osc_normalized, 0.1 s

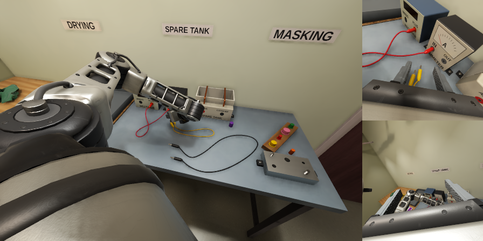R 291 100 578, 27 96 -7, 95 -27 -14, 110. L 407 497 60, 12 78 -61, 99 -15 0, 56. Base. Head 50 42. Camera 94 64 498, 48 57 -67, 77 -64 0

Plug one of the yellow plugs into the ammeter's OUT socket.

[0.000, 0.000, 0.000, 0.000, 0.000, 0.000, -1.00, 0.007, 0.068, -0.019, -0.010, 0.009, 0.001, 0.70, 0.000, 0.000, 0.000, 0.000, 0.000]
